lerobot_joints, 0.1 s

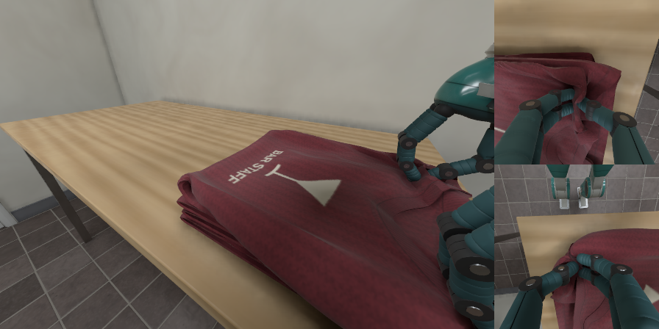R joints 76 46 -59 132 77 -97 9, 317 -66 83, 0 9 -100, 1 100 9, 0, tips 0 -5 141, 12 8 144, -12 9 145. L joints 106 13 -81 57 -92 93 -25, 514 -57 82, -1 19 -98, -1 -98 -19, 1, tips 0 9 142, 12 -10 145, -12 -9 144. Torso joints 450. Base. Head 32 29. Camera 183 48 220, 75 46 -48, 52 -85 0
{"right_j1.pos": 76.4, "right_j2.pos": 46.0, "right_j3.pos": -58.8, "right_j4.pos": 132.4, "right_j5.pos": 77.4, "right_j6.pos": -96.6, "right_j7.pos": 8.5, "right_grip.pos": 0, "right_thumb_x.pos": 0.0, "right_thumb_y.pos": -5.5, "right_thumb_z.pos": 141.2, "right_index_x.pos": 11.5, "right_index_y.pos": 8.2, "right_index_z.pos": 144.4, "right_middle_x.pos": -11.5, "right_middle_y.pos": 9.0, "right_middle_z.pos": 145.0, "left_j1.pos": 105.9, "left_j2.pos": 12.8, "left_j3.pos": -80.5, "left_j4.pos": 57.1, "left_j5.pos": -91.9, "left_j6.pos": 93.3, "left_j7.pos": -24.6, "left_grip.pos": 1, "left_thumb_x.pos": 0.0, "left_thumb_y.pos": 8.7, "left_thumb_z.pos": 142.2, "left_index_x.pos": 11.5, "left_index_y.pos": -10.1, "left_index_z.pos": 144.8, "left_middle_x.pos": -11.5, "left_middle_y.pos": -9.1, "left_middle_z.pos": 144.3, "t1.pos": 450.4, "forward.pos": 0.0, "left.pos": 0.0, "turn_left.pos": 0.0, "pan.pos": 31.6, "tilt.pos": 28.5}

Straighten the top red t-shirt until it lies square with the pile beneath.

{"right_j1.pos": 76.7, "right_j2.pos": 46.0, "right_j3.pos": -58.5, "right_j4.pos": 132.4, "right_j5.pos": 77.9, "right_j6.pos": -96.9, "right_j7.pos": 8.7, "right_grip.pos": 0, "right_thumb_x.pos": 0.0, "right_thumb_y.pos": 13.6, "right_thumb_z.pos": 129.6, "right_index_x.pos": 11.5, "right_index_y.pos": -10.1, "right_index_z.pos": 135.1, "right_middle_x.pos": -11.5, "right_middle_y.pos": -11.3, "right_middle_z.pos": 134.7, "left_j1.pos": 106.2, "left_j2.pos": 13.0, "left_j3.pos": -80.3, "left_j4.pos": 57.4, "left_j5.pos": -91.6, "left_j6.pos": 93.6, "left_j7.pos": -24.6, "left_grip.pos": 0, "left_thumb_x.pos": 0.0, "left_thumb_y.pos": -13.3, "left_thumb_z.pos": 129.1, "left_index_x.pos": 11.5, "left_index_y.pos": 8.7, "left_index_z.pos": 136.1, "left_middle_x.pos": -11.5, "left_middle_y.pos": 9.7, "left_middle_z.pos": 135.2, "t1.pos": 450.3, "forward.pos": 0.0, "left.pos": 0.0, "turn_left.pos": 0.0, "pan.pos": 31.5, "tilt.pos": 28.5}
